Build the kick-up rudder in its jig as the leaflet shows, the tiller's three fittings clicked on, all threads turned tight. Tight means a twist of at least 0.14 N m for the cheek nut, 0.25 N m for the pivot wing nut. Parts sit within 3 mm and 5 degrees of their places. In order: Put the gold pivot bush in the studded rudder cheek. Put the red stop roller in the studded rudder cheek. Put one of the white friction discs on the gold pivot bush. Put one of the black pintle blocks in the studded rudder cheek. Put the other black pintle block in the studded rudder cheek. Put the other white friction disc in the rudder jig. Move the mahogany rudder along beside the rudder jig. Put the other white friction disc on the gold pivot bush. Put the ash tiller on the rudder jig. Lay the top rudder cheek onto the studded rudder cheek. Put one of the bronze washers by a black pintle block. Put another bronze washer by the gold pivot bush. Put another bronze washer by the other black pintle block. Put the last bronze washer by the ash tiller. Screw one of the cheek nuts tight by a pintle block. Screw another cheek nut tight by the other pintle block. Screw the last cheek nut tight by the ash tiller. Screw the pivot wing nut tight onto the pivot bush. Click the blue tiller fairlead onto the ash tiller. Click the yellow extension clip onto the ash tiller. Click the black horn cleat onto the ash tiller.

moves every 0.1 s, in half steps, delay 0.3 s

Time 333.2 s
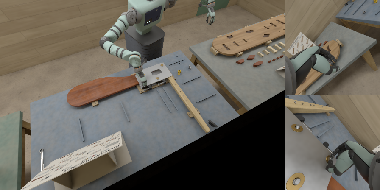C559 R495700393500600500538500408003t514525591i516546592m505536559e426659459 L641674540500600500455501589012t513473604i518448605m503448605e619625634

R498498501500534500500
R496498502500536500500m500500498
R496498502500534500500
R498498501500528500500
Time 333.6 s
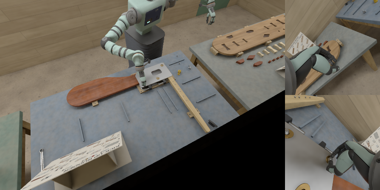C559 R495700393500600500514500401003t512526591i515546592m506537555e429660457 L641674540500600500455500589012t513473604i518448605m503448605e619625634

R498498501500520500500
R498498501500510500500m500501499
hold
hold
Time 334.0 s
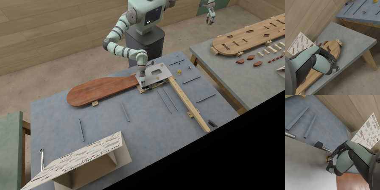C559 R494700394500600500489500401003t512526591i515546592m506537554e432660455 L641674540500600500455500589012t513473604i518448605m503448605e619625634

R498498501500486500500t503510496i502491495
R498498501500472500500t500499500i500499500m500499501
R498498501502480499500i499501500
R500496500502492499500t499498500i498502500
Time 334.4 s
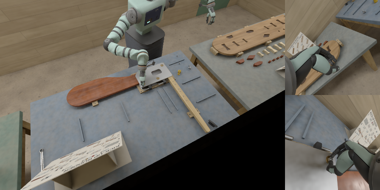C559 R494700394500600500490500401004t512526591i515546592m506537553e431660456 L641674540500600500455500589012t513473604i518448605m503448605e619625634

R497486503500492500500t499498500i499503500
R494474505500486500500t500497500i500503500
R494466505500478500500i499507499m500500503
R495464504500476500500t502500499m500500505
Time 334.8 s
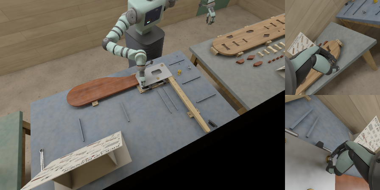C559 R494700394500600500503500400006t512524591i515548592m506537554e429659457 L641674540500600500455500589012t513473604i518448605m503448605e619625634

R495474504500486500500t502502499m500500505
Rm500500505
Rt501502500m500500504
hold
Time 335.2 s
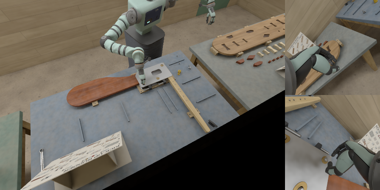C559 R493693394500600500518500402011t513522591i515554592m506536557e426655458 L641674540500600500455501589012t513473604i518448605m503448605e619625634

R498496501
hold
hold
hold
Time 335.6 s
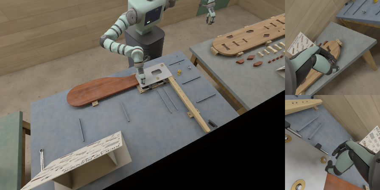C559 R493693394500600500518500402009t514524591i514555592m506536562e426655458 L641674540500600500455500589012t513473604i518448605m503448605e619625634

R498512501499506498500
R498526501499512498500
R498526501500512500500
R499520503500508500500
R499514503
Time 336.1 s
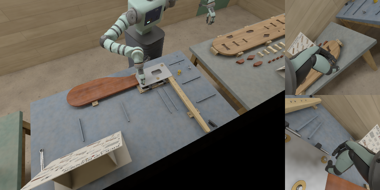C559 R493696394500600500514500401009t514524591i514555592m506536562e426657458 L641674540500600500455500589012t513473604i518448605m503448605e619625634

R499508503
R498502501
hold
R501498502
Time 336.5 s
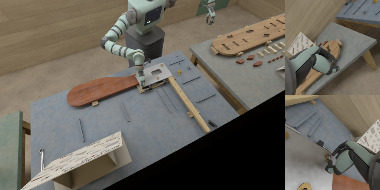C559 R493700394500600500510500401009t514524591i514555592m506536562e427658458 L641674540500600500455500589012t513473604i518448605m503448605e619625634

hold
hold
hold
R503496501498502501500t501504500i501495500
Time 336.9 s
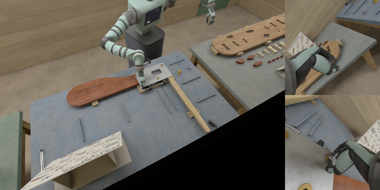C559 R493700394500600500510500401009t514524591i514555592m506536562e427659458 L641674540500600500455500589012t513473604i518448605m503448605e619625634

R508496499498504501500
Ri501495500
R502498499500502500500t500498499i500495500
Rt500498499i500495500
Ri500495500
